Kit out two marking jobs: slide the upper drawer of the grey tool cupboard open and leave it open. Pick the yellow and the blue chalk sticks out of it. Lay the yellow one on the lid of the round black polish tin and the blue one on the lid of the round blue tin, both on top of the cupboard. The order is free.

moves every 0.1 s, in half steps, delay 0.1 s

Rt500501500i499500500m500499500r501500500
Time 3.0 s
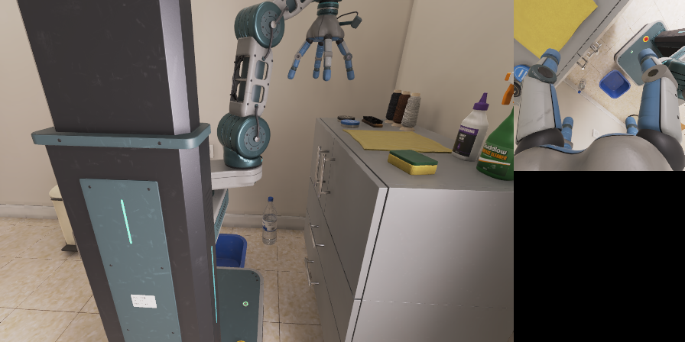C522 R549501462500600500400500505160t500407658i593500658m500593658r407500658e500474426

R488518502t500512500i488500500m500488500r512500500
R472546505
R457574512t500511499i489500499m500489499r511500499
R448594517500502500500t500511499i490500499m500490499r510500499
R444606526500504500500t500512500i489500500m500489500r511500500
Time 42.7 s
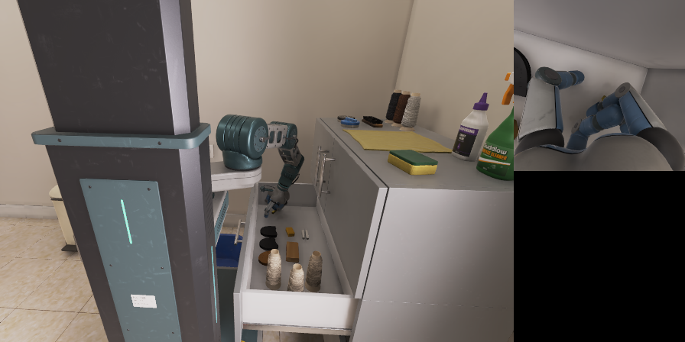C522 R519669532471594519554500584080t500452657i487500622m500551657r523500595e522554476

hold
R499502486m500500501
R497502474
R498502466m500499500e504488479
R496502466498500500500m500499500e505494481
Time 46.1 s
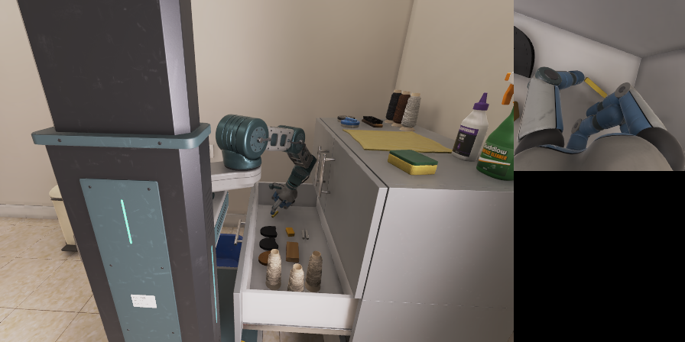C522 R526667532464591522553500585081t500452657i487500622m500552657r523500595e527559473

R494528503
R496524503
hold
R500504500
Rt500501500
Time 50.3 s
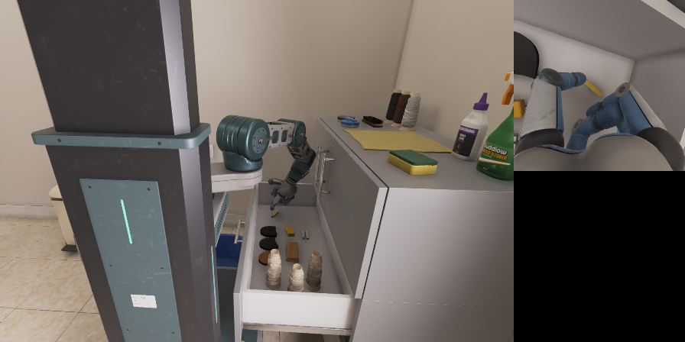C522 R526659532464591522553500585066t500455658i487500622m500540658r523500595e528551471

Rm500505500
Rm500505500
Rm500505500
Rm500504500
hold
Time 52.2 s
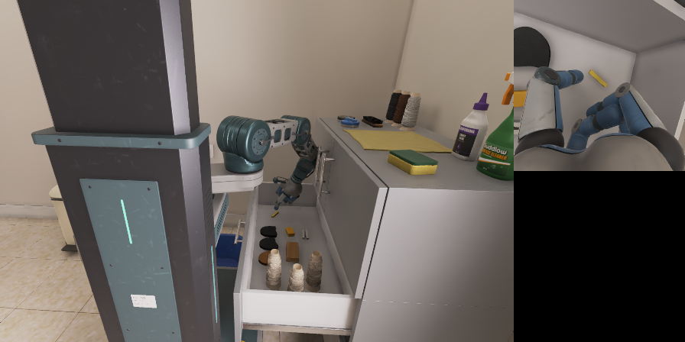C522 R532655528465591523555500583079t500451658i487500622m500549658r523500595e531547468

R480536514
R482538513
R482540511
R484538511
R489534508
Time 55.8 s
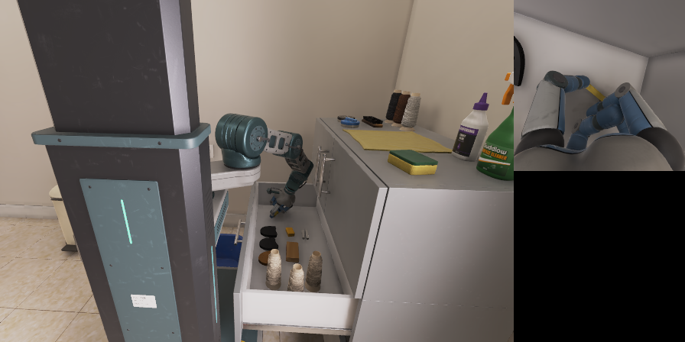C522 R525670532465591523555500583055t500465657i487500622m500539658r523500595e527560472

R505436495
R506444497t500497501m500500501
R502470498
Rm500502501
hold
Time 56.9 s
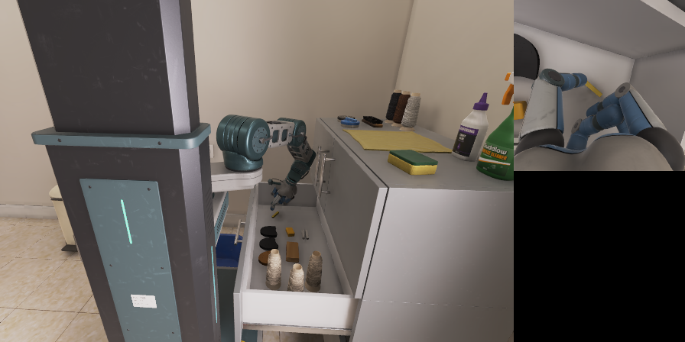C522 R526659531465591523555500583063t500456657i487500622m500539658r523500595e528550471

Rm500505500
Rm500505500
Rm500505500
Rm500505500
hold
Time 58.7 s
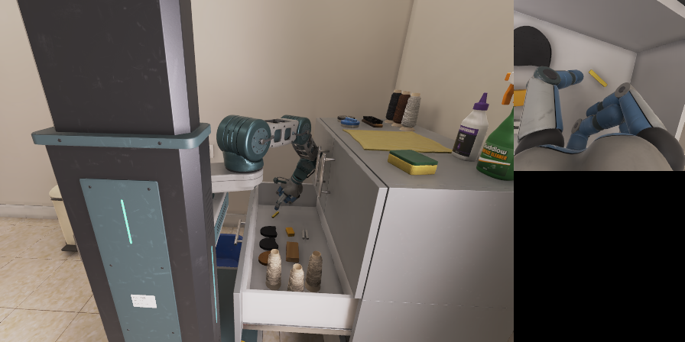C522 R532655527465591523555500583079t500451657i487500622m500549658r523500595e532547467

R485526509
R480538514
R482540513
R482538513
R486536511
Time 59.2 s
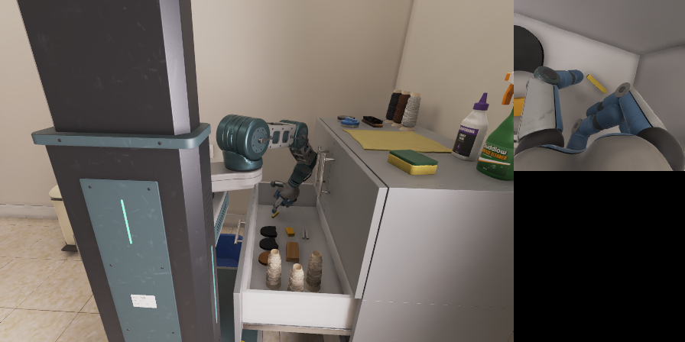C522 R528663530465591523555500584079t500451657i487500622m500549658r523500595e529554471

R487534508e489536504
R493532505
R494528503
R496524503
R498514500
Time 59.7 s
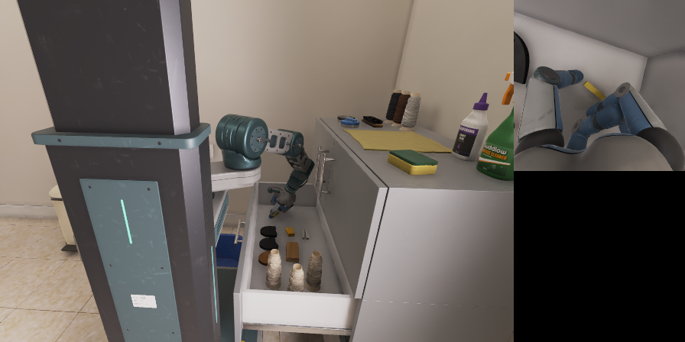C522 R526670531465591523555500584079t500451657i487500622m500549658r523500595e527561472

hold
hold
R500500500t500500501
R500496500
hold
hold
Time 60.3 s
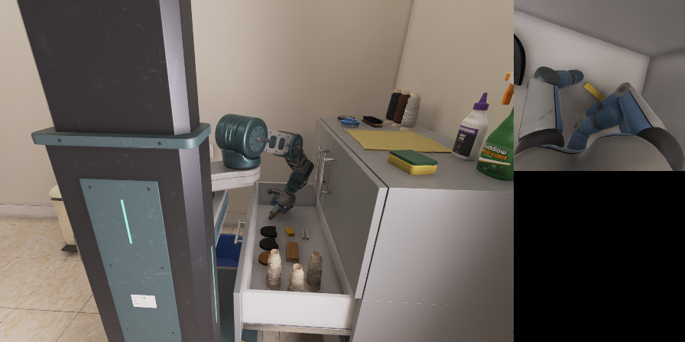C522 R526671532465591523555500583079t500451658i487500622m500549658r523500595e527562472

hold
Rt500509500m500495500
hold
Rt500509499
Rt500508499m500496500
Rm500496500
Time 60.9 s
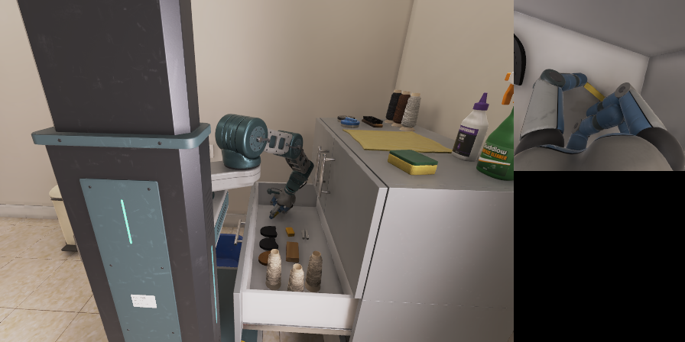C522 R526671532465591523555500583065t500460658i487500622m500545658r523500595e527562472

Rm500495500
Rm500495500
hold
Rt500501500m500496500
Rt500502501m500495500
Rt500503501
Rt500504500m500494499
Rt500505499m500493498
R500492498t500505497m500492498
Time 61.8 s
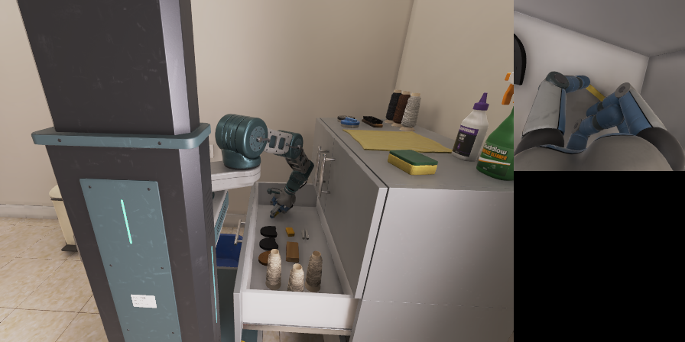C522 R526671532465591523555500583055t500465659i487500622m500539659r523500595e527562472

R502474498
R504454497
R506436497t500496501m500500501
R506444497500500502500t500496502m500502501
R504470497
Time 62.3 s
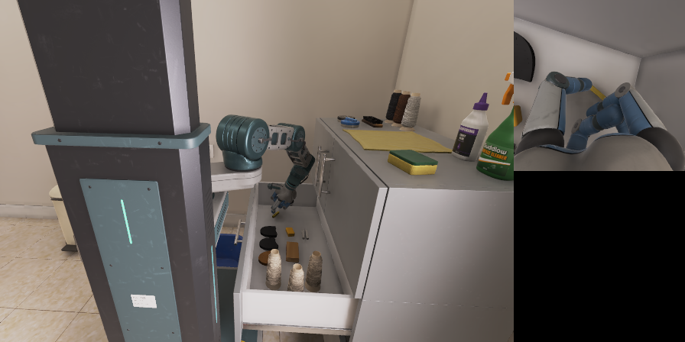C522 R526663531465591523555500583045t500469656i487500622m500532657r523500595e528553471

R500494500m500501500
hold
hold
Rt500493500m500504500
hold
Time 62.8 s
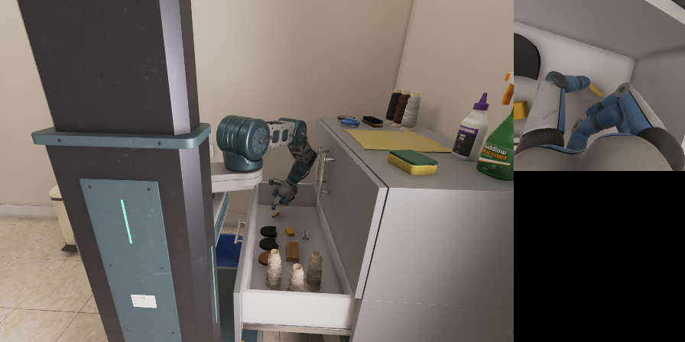C522 R527659531465591523555500583050t500465658i487500622m500535658r523500595e529550471

Rt500493500m500504500
Rt500492500m500504500
Rt500492500m500504500
Rm500504500
Rm500505500
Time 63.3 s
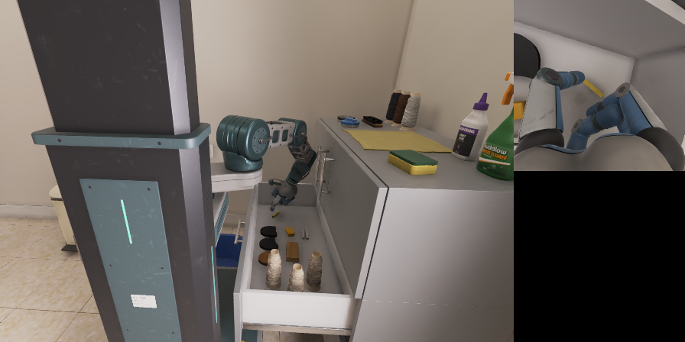C522 R527659531465590523555500583070t500452658i487500622m500541658r523500595e529550471

Rm500505500
Rm500505500
Rm500505500
hold
hold
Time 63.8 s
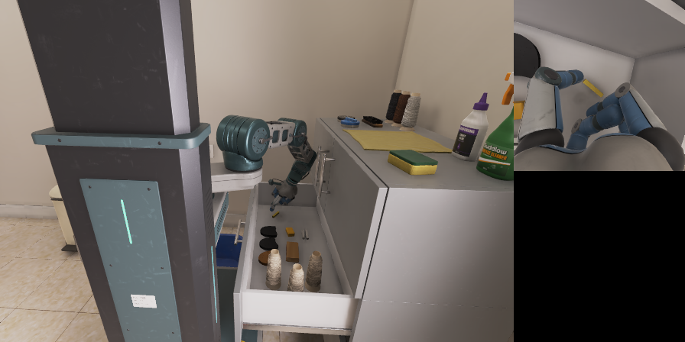C522 R527659531465590523555500583078t500451658i487500622m500548658r523500595e529550471

R498514502
R496530503
R497538505
R499538504e494542503
R498536502e494538501
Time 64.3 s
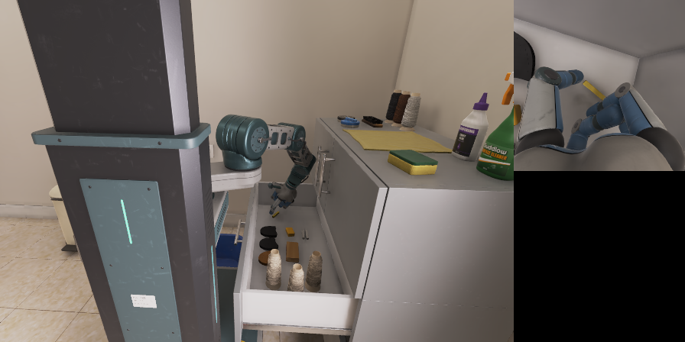C522 R526666532464590523555500583079t500451658i487500622m500549658r523500595e528557472

R498532502e494534503
R500526502e494526501
R500522500e494520499
R500514500e496512499
Re498504500
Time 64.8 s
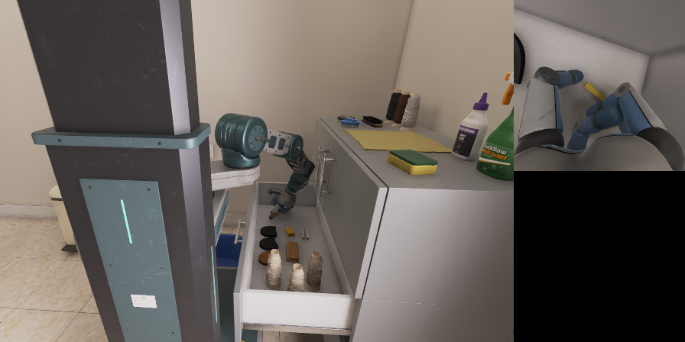C522 R526672532464590524555500583079t500450658i487500622m500549658r523500595e527563472

Rt500500499
Rm500502499
Rt500501499m500503499
R498502498m500504500
R500498500t500502501m500505501
Rt500501502m500503501
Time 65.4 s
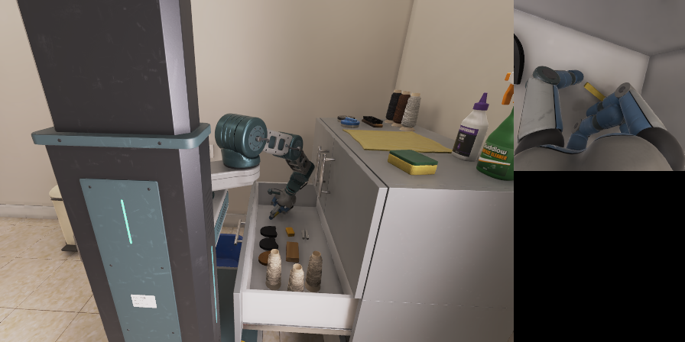C522 R526672532465590524555500583080t500451657i487500622m500551657r523500595e527563472

R500498500t500500501m500500501
Rt500499500m500498500
Rm500497500
hold
Rt500508500m500495500
hold
Rt500508500m500495500
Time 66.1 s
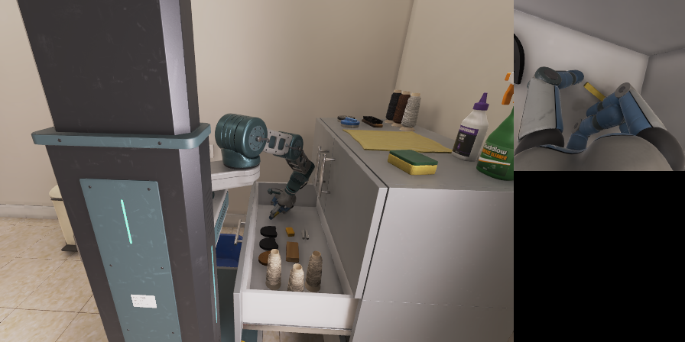C522 R526672532465591523555500583074t500455658i487500622m500548658r523500595e527563472

Rt500508500m500495500
Rm500495500
Rm500495500
Rm500495500
Rt500501500m500495500
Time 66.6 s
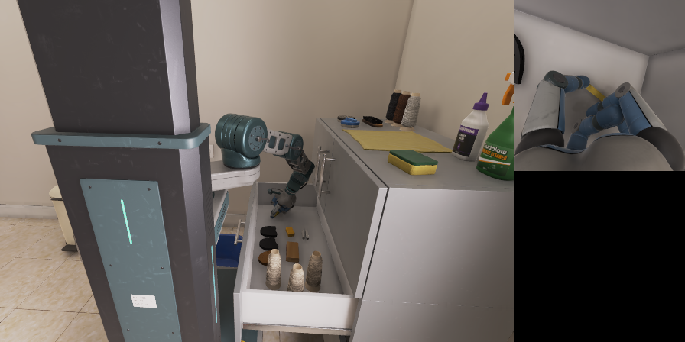C522 R526671532465591523555500583058t500464658i487500622m500541658r523500595e527563472

Rt500502499
Rt500503499m500495500
Rt500504498m500495499
Rt500505498m500494499
Rm500493498
Rt500505499m500492498
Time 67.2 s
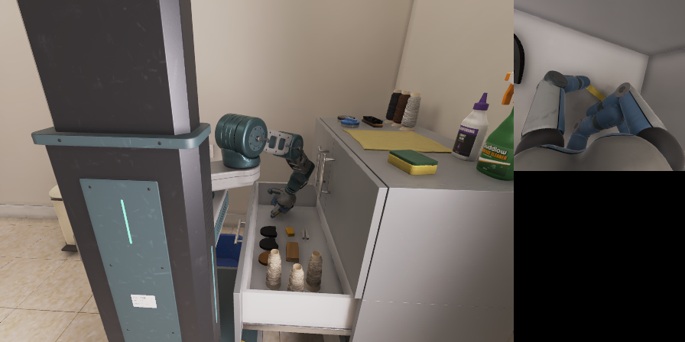C522 R526671532465590524555500583056t500465657i487500622m500540658r523500595e527563472

R500498500
R500492500
R500484500
R500476500
R502472498
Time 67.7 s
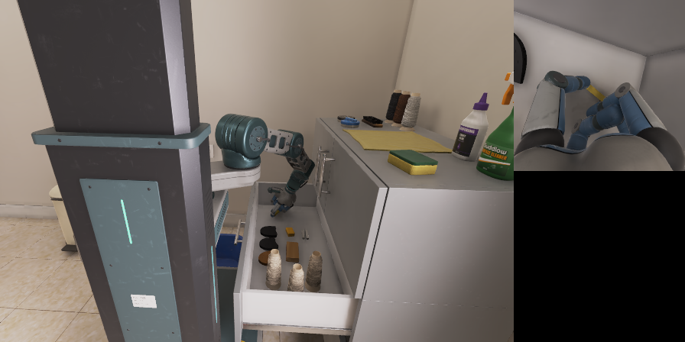C522 R526669532465591524555500583055t500465657i487500622m500540658r523500595e527560472

R506468497
R508464497
R504460497
R502466498e502472489
R500482498
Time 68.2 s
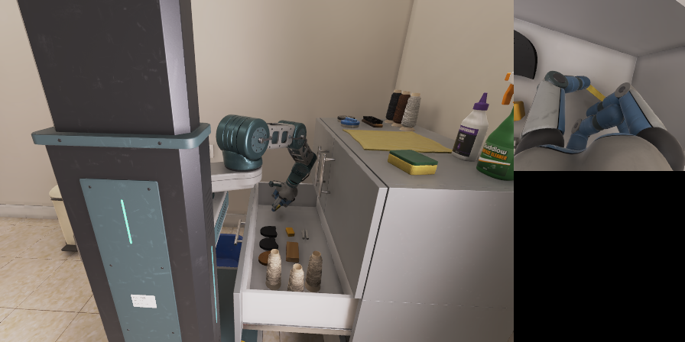C522 R527660531465591524555500583055t500465657i487500622m500540658r523500595e529551471

hold
hold
hold
R502464502502500498500
R503426504501500494500
R502392512502502489500
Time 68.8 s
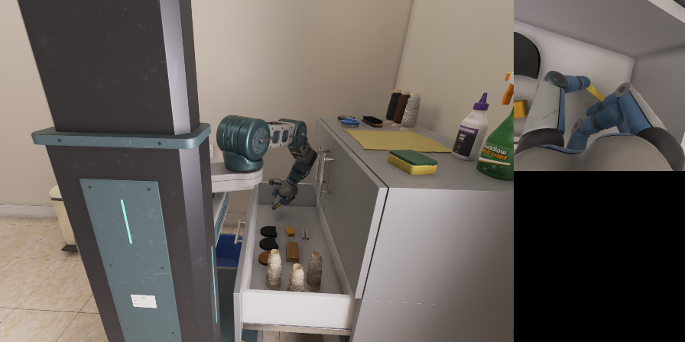C522 R528654531466591524555499583055t500465657i487500622m500540658r523500595e529544469

R498380521502502489500e477402484
R495370529502506487500e466402482
R496368533502510487500e462404482
R498370537500520490500e463410486
R505366538499528492500e465418486
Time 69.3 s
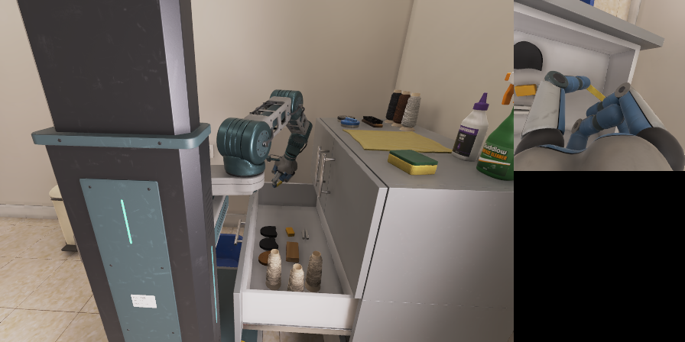C522 R527622538478593528560490579055t500465657i487500622m500540658r523500595e520518465

R510368535499534492500e467430486
R515370530501536494500
R524368522501540496500
R531370517501542496500
R539372511504544497500
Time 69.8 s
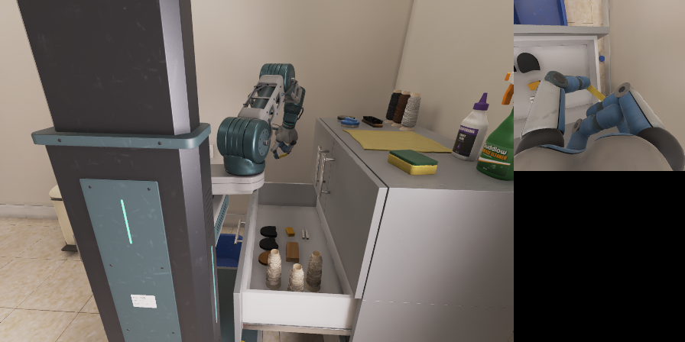C522 R531591545491594533580487559055t500465657i487500622m500540658r523500595e514504461

R548374506506544497500e488464478
R559376500506546499500e494474477
R564380493508546501500
R571388487510546500500
R578392480512546500500
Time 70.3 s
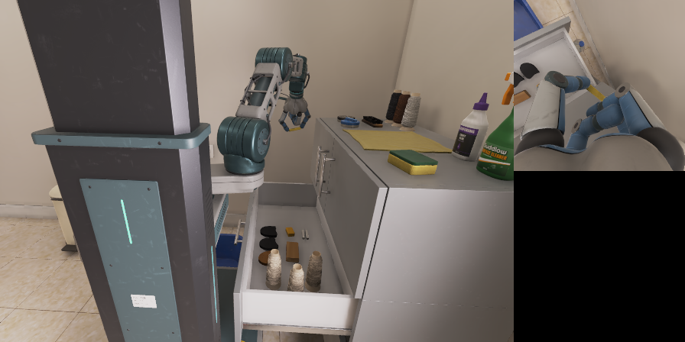C522 R545558546507592538596484521055t500465657i487500622m500540658r523500595e512494455

R587400474513546502500
R592408469513546504500
R599420464515548503500
R605430461517548503500
R608448458519546505500e541518491
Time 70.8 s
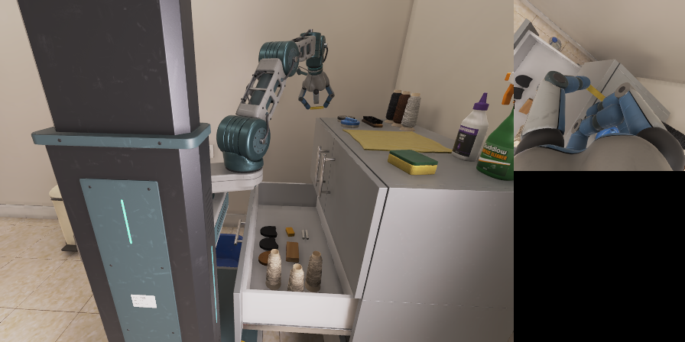C522 R571531538524587543595487473055t500465657i487500622m500540658r523500595e517491452

R607470463519544507500e545526492
R590496472518540507500e535522494
R563516489516532507500
R534516498509518504500
R514506499
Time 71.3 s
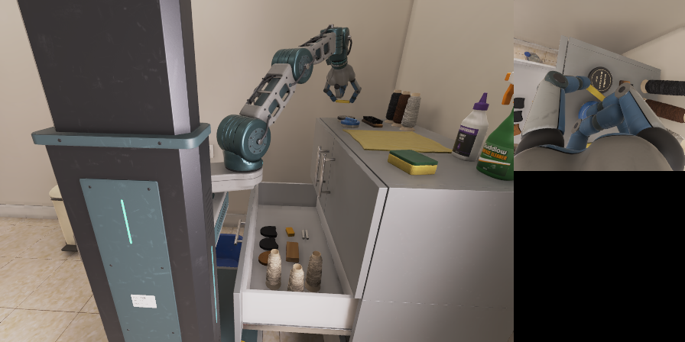C522 R593528531533582546581500441055t500465657i487500622m500540658r523500595e526496451

hold
hold
hold
hold
hold
R506512509
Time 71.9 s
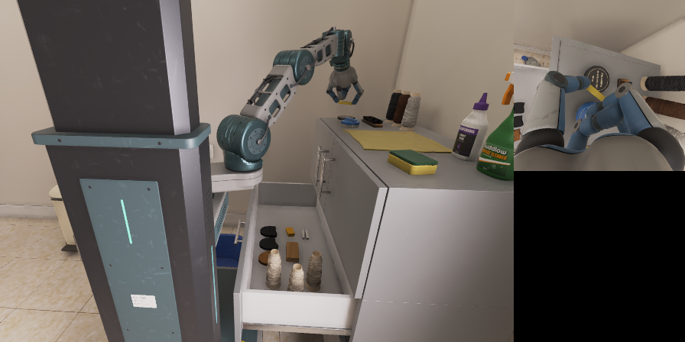C522 R594528531534582546580500440055t500465657i487500622m500540658r523500595e526496451

R513522518
R519532525
R519532527
R519532525
R516532522
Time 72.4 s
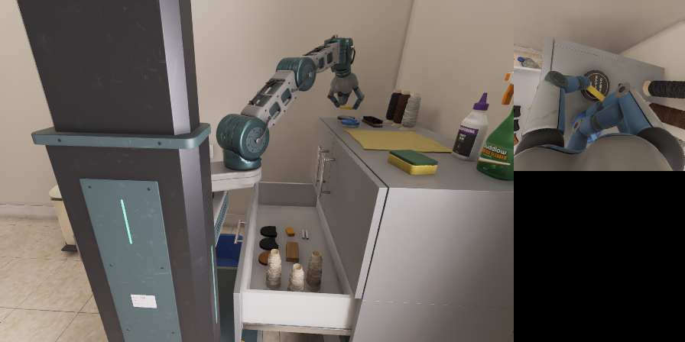C522 R598535537534582546580500440055t500465657i487500622m500540658r523500595e529503457

R513530516
R510530512
R506526509
R503522506
R502512502
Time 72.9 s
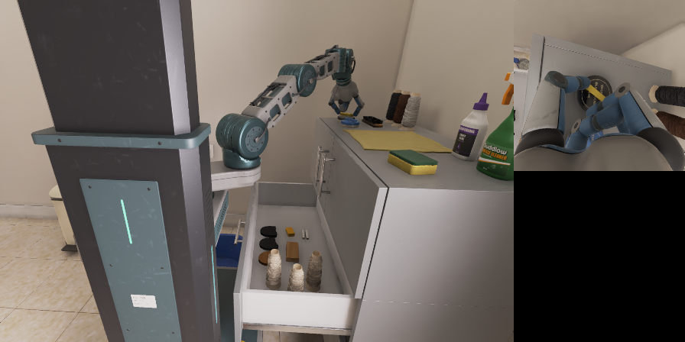C522 R600542540534582546580500440055t500465657i487500622m500540658r523500595e530505460

hold
R500502498
hold
hold
Rt500493500m500506500
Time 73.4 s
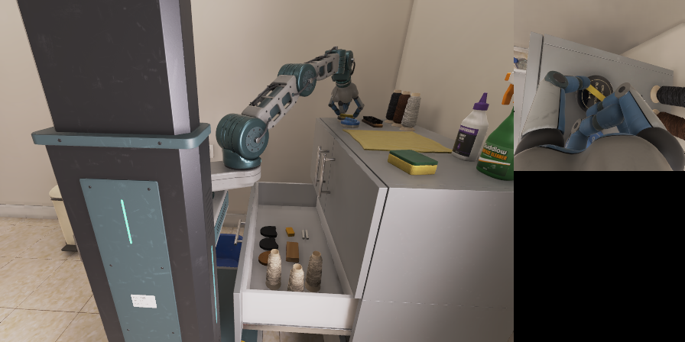C522 R601543540534582546580500440055t500465657i487500622m500540658r523500595e530505459

hold
Rt500494499m500506500
Rt500492500m500506500
hold
Rm500504499
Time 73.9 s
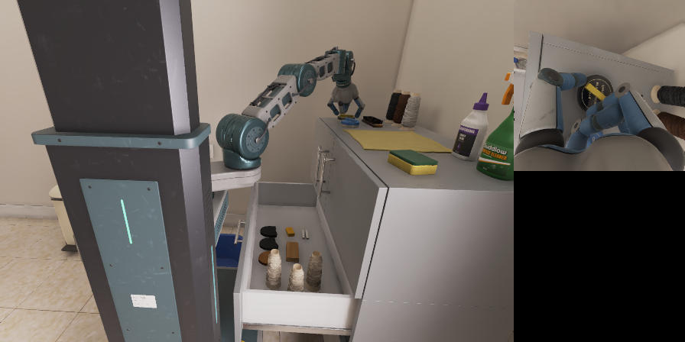C522 R601543540534582546580500440074t500454657i487500622m500548658r523500595e530505459

Rm500504499
hold
hold
R495480497
R490458490
R484446480e491482485
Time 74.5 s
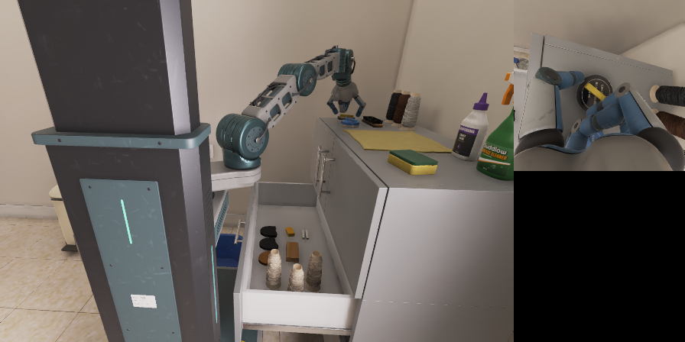C522 R600541539534582546580500440080t500453657i487500622m500552657r523500595e530505459

R481446471e489474473
R476450466e481468463
R471456463e478462459
R472464466500500500500e479466461
R477470472
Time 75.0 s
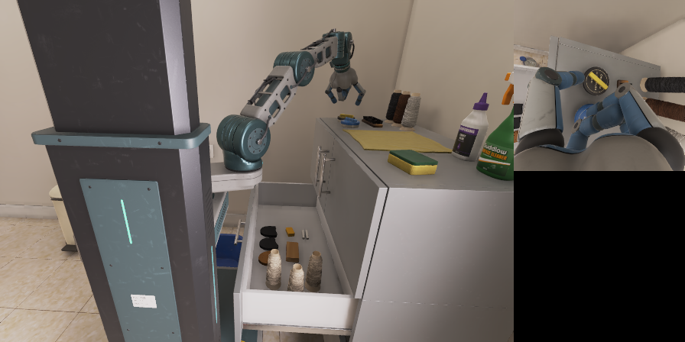C522 R594528531534582546580500440080t500453657i487500622m500552657r523500595e526497452

R487484482
hold
hold
hold
hold
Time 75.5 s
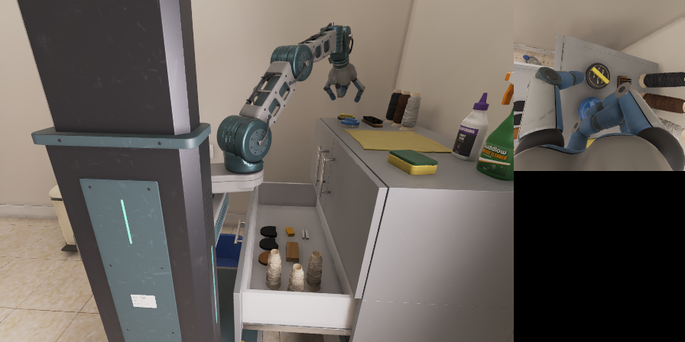C522 R592525528535582546580500440080t500453657i487500622m500552657r523500595e524494448

hold
hold
hold
hold
hold
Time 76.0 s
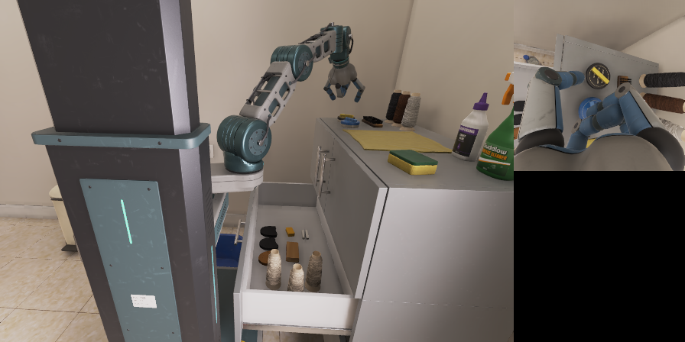C522 R592525528534582546580500440080t500453657i487500622m500552657r523500595e524494448

hold
hold
hold
hold
hold
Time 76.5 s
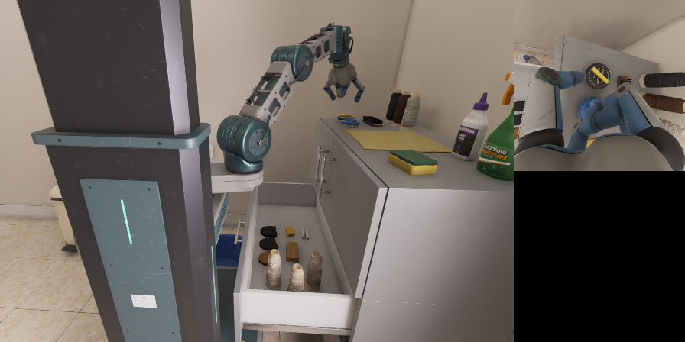C522 R592525528534582546580500440080t500453657i487500622m500552657r523500595e524494448

done
